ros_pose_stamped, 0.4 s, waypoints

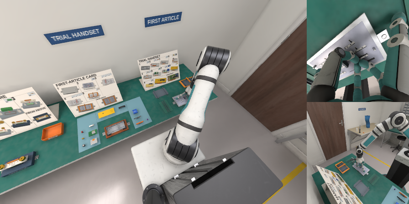R 423 -397 16, -2 4 -100, -100 -2 2, 3, tips 0 -9 133, 105 -35 135, 7 8 133, -7 7 133, -106 -34 135. Base. Camera 8 154 817, 52 -24 -82, -41 -91 0
pose: {position: {x: 0.4234, y: -0.3975, z: 0.0162}, orientation: {x: -0.713, y: 0.701, z: 0.022, w: 0.009}}
gripper: {position: 0.0033}
thumb: {thumb_x: 0.0000, thumb_y: -0.0088, thumb_z: 0.1330}
index: {index_x: 0.1055, index_y: -0.0348, index_z: 0.1355}
middle: {middle_x: 0.0068, middle_y: 0.0078, middle_z: 0.1332}
ring: {ring_x: -0.0065, ring_y: 0.0074, ring_z: 0.1332}
little: {little_x: -0.1058, little_y: -0.0341, little_z: 0.1353}
base: {forward: 0.0000, left: 0.0000, turn_left: 0.000}

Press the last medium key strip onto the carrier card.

pose: {position: {x: 0.4235, y: -0.3978, z: 0.0130}, orientation: {x: -0.713, y: 0.701, z: 0.021, w: 0.009}}
gripper: {position: 0.0000}
thumb: {thumb_x: 0.0000, thumb_y: -0.0074, thumb_z: 0.1315}
index: {index_x: 0.1060, index_y: -0.0349, index_z: 0.1348}
middle: {middle_x: 0.0046, middle_y: 0.0067, middle_z: 0.1317}
ring: {ring_x: -0.0043, ring_y: 0.0058, ring_z: 0.1315}
little: {little_x: -0.1063, little_y: -0.0343, little_z: 0.1347}
